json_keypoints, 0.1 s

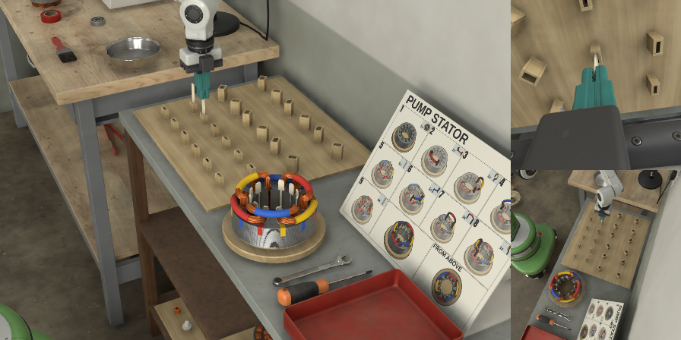R 687 79 96, 0 0 -100, -99 11 0, 2. Base. Camera -132 -1470 1007, 44 71 -55, 84 -54 -1
{"arm": {"points": [686.9, 79.1, 216.0, 697.8, 78.0, 96.0, 676.1, 80.5, 96.0]}, "base": [0.0, 0.0, 0.000]}

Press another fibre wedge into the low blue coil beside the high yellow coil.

{"arm": {"points": [686.3, 78.5, 248.8, 696.4, 77.5, 128.8, 676.5, 79.7, 128.8]}}
